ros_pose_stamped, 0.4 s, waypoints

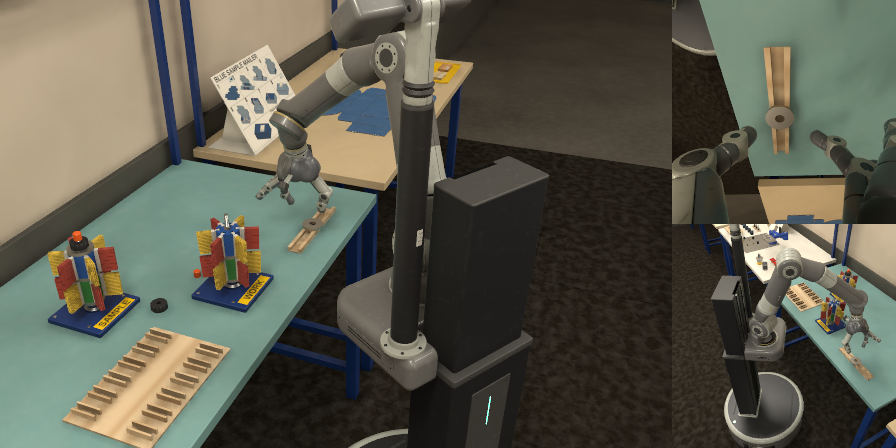R 558 -16 104, 15 -21 -97, 87 49 3, 72, tips 0 -49 176, 30 124 157, 0 46 178, -30 122 159. Base. Camera -800 831 986, 70 -49 -51, -58 -82 -1
pose: {position: {x: 0.5579, y: -0.0162, z: 0.1040}, orientation: {x: 0.502, y: 0.855, z: -0.056, w: 0.119}}
gripper: {position: 0.0719}
thumb: {thumb_x: 0.0000, thumb_y: -0.0489, thumb_z: 0.1756}
index: {index_x: 0.0303, index_y: 0.1244, index_z: 0.1568}
middle: {middle_x: 0.0000, middle_y: 0.0463, middle_z: 0.1781}
ring: {ring_x: -0.0303, ring_y: 0.1223, ring_z: 0.1592}
base: {forward: 0.0000, left: 0.0000, turn_left: 0.000}

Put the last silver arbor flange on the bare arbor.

pose: {position: {x: 0.5640, y: -0.0426, z: 0.0598}, orientation: {x: 0.477, y: 0.869, z: -0.052, w: 0.122}}
thumb: {thumb_x: 0.0000, thumb_y: -0.0483, thumb_z: 0.1759}
index: {index_x: 0.0303, index_y: 0.1239, index_z: 0.1574}
middle: {middle_x: 0.0000, middle_y: 0.0466, middle_z: 0.1781}
ring: {ring_x: -0.0303, ring_y: 0.1253, ring_z: 0.1562}
base: {forward: -0.0002, left: 0.0000, turn_left: -0.001}
